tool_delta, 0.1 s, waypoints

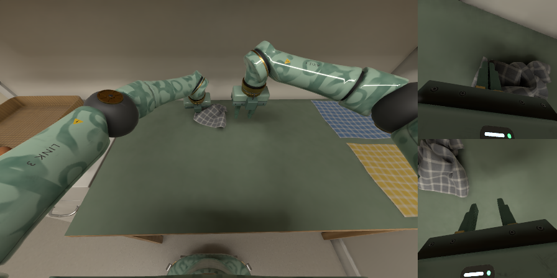R 131 354 418, -1 98 18, 100 1 2, 42. L -54 437 550, -4 89 45, 99 -1 10, 2. Base. Head 0 50. Camera 1253, 0 77 64, 100 0 0

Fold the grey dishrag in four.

R501500501500500500500 L498492497500499500499 B500499500 E501499
